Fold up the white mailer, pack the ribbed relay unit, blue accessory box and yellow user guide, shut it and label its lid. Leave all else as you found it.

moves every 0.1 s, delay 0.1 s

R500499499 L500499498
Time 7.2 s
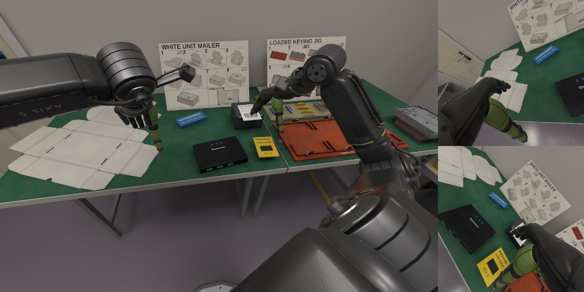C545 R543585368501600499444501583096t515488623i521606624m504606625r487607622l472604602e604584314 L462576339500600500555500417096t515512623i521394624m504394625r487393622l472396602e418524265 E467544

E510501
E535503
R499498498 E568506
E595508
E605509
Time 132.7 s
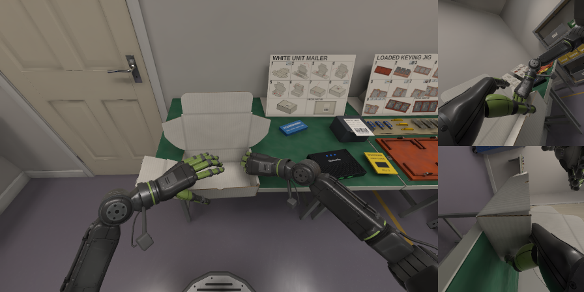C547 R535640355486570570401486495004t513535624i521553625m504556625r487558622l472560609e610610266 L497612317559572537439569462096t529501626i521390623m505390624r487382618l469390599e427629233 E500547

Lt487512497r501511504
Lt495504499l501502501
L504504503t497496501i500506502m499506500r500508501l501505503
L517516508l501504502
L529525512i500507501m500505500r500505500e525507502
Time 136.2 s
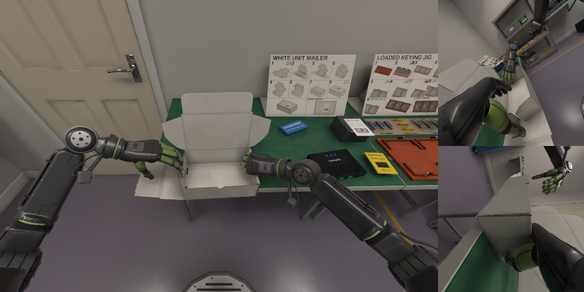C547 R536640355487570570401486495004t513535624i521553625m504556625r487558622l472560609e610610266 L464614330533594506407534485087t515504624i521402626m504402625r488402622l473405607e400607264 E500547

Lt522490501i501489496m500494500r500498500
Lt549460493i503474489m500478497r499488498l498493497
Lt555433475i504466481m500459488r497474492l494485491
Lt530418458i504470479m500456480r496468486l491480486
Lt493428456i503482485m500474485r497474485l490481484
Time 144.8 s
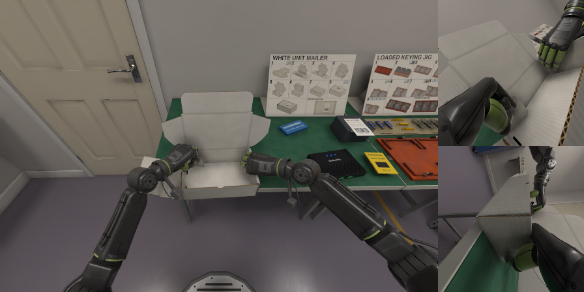C547 R535640355486570570401486494004t513535624i521553625m504556625r487558622l472560609e610610266 L484632355534582546452557434000t521456580i517451625m507456574r490460566l477461560e431630249 E500547

L457495481
L456489492i500501500e467489489
L466474502i500502499e475489503
L480459505501501500500e481489514
L475467500504506501500i500501500e472484505
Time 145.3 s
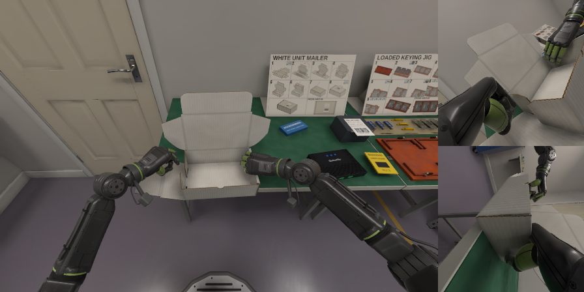C547 R536640355487570570401486495004t513535624i521553625m504556625r487558622l472560609e610610266 L465624349534582547452557434000t521456580i517452624m507456574r490460566l477461560e416624246 E500547

L459490491509512503500i500502500e463479487
L446504487512516503500i500501500e467481478
L442507487513517502500i500499500e481488484
L442506487513517502500i500499500
L444506487514518503500
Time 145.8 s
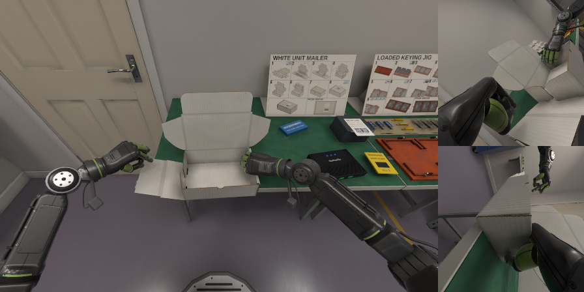C547 R536640355487570570401486495004t513535624i521553625m504556625r487558622l472560609e611610266 L440620343542574552436565459000t521456580i517453624m507456574r490460566l477461560e403616239 E500547

L445506487514518504500
L445505488513518503500
L459504491510513502500i500498501
L482502496504506501500
hold
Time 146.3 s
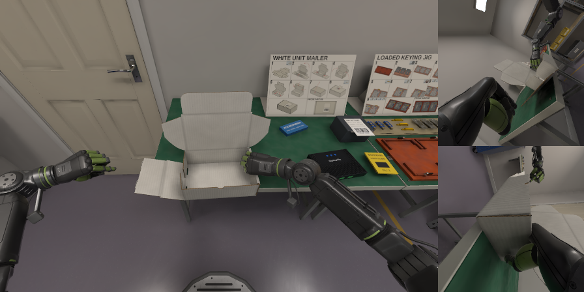C547 R536640355487570570401487495004t513535624i521553625m504556625r487558622l472560609e611610265 L415621336554564555426567494000t521456580i518454624m507456574r490460566l477461560e398612245 E500547

hold
hold
hold
hold
hold
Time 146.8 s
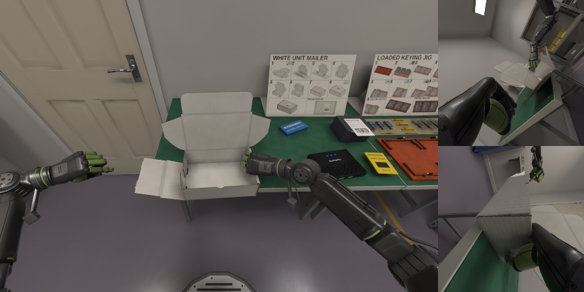C547 R536640355487570570401486495004t513535624i521553625m504556625r487558622l472560609e611610266 L415622336554565554426567494000t521456580i518453624m507456574r490460566l477461560e398611245 E500547

L502500501
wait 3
Lt500500503i499496501m500500501
Lt498503520i498480504m499499513r500501505l501501501
Lt496521539i498461504m498484537r500500525l501503516
Lt495545539i501455501m498460547r498474550l499487540
